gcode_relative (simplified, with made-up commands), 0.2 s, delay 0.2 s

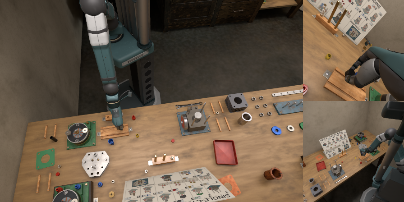R 294 468 80, 2 5 -100, 47 88 6, 7, tips 16 31 124, 15 61 125, 6 44 63. Base. Camera 361 872 1014, -27 -41 -87, -83 56 -1

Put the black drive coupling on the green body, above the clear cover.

G91 G1 X40.7 Y-20.2 Z11.1 A0.1 B-0.1 C-4.6 S0.0
